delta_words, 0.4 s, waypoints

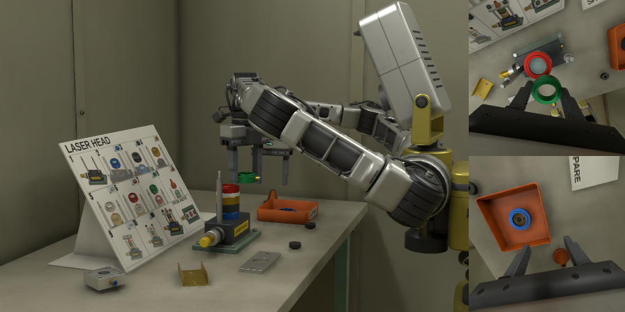R 106 347 1900, 0 100 0, -94 0 34, 66. L 25 274 1569, 0 100 0, 82 0 57, 54. Base. Camera 441, 0 14 99, 100 0 0

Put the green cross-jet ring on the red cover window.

R right 8 down 19 away 81 tipaway 0 L left 39 away 14 tipaway 0 close 10 B500500500
